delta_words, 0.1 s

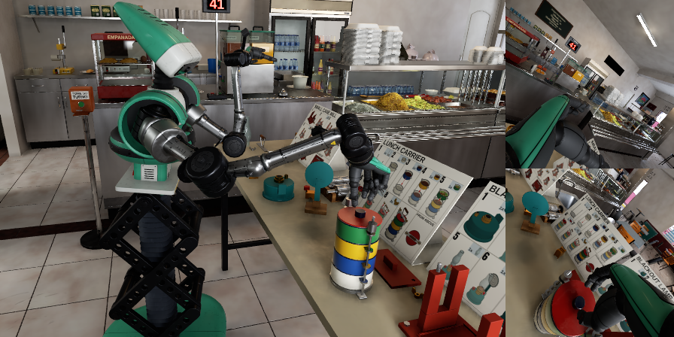R 282 397 865, 1 100 1, 73 -1 69, 42, tips 15 19 125, 24 76 126, 7 76 125, -10 40 66, -22 39 59. L 68 115 1665, 88 17 44, 40 21 -89, 96, tips 15 12 123, 21 -106 124, 4 -106 125, -13 -107 122, -28 -104 102. Base. Camera 646, 1 35 94, 100 -2 0

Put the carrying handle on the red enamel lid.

R right 1 up 39 away 25 cw 1 tipright 1 close 4t500504499i500498500m500497499r500500499l500500500 L right 0 B500500500
